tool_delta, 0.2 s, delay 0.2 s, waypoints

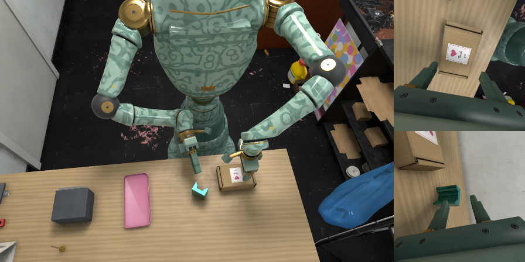R 6 949 368, 29 30 -91, 10 -95 -29, 45. L 177 928 378, -1 100 0, -12 0 99, 88. Base. Camera 1046, 0 87 49, 100 0 0

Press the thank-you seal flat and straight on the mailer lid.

R500500500500500500500 L489496483500500501502 B500500500
